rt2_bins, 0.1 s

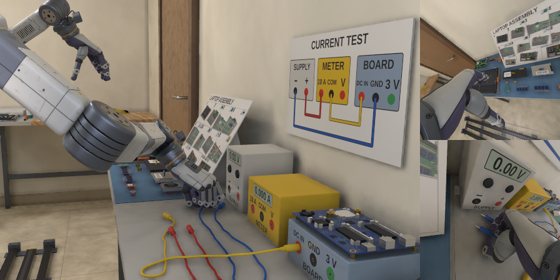R 574 -354 796, 15 2 -99, 41 -91 4, 8, tips 17 31 106, 18 64 107, 7 43 75, -10 40 66, -21 39 59. L 544 136 1128, 0 0 -100, -100 0 0, 96, tips 15 12 123, 21 -106 124, 4 -106 125, -13 -107 122, -28 -104 102. Base. Camera -143 -1071 1138, 71 69 -16, 70 -71 1

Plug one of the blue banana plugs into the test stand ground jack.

0 128 128 128 128 128 128 244 128 131 128 128 125 128 128 128 128 128 128 128 128 128 128 128 128 128 128 128 128 0 128 128 128 128 128 128 128 128 128 128 128 128 128 128 128 128 128 128
